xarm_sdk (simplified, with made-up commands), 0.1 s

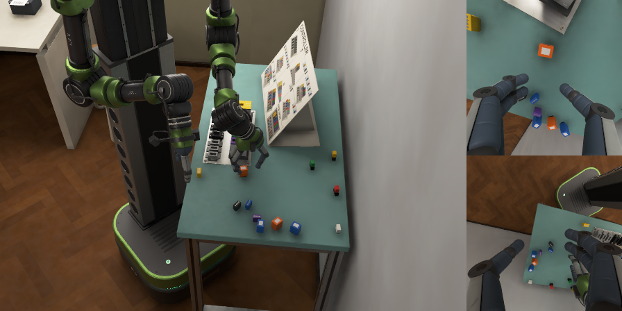R 393 -151 271, 0 0 -100, -91 43 0, 64, tips 0 -41 145, 12 40 146, -12 40 146. L 385 93 97, 4 -5 -100, 41 91 -2, 49, tips 0 34 146, 12 -33 147, -12 -33 147. Base. Camera 1193 -630 1303, -53 43 -73, 63 78 1
right.set_servo_cartesian([393.3, -151.4, 270.9, 179.8, 0.1, -115.2])
right.set_gripper_position(432)
right.move_thumb(0.0, -41.0, 145.1)
right.move_index(11.5, 40.2, 146.2)
right.move_middle(-11.5, 40.1, 146.3)
left.set_servo_cartesian([384.9, 92.8, 97.3, -178.6, 3.4, 155.6])
left.set_gripper_position(332)
left.move_thumb(0.0, 33.6, 145.6)
left.move_index(11.5, -32.8, 146.9)
left.move_middle(-11.5, -32.8, 147.1)
base.move(0.0, 0.0, 0.0)

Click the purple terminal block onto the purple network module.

right.set_servo_cartesian([393.1, -151.3, 270.8, 179.8, 0.1, -115.2])
right.set_gripper_position(429)
right.move_thumb(0.0, -40.9, 145.2)
right.move_index(11.5, 39.9, 146.1)
right.move_middle(-11.5, 39.8, 146.3)
left.set_servo_cartesian([461.6, 52.6, 84.6, -179.0, 3.5, 156.1])
left.set_gripper_position(333)
left.move_thumb(0.0, 34.4, 145.9)
left.move_index(11.5, -33.0, 146.9)
left.move_middle(-11.5, -32.4, 147.1)
base.move(0.2, 0.0, 0.0)
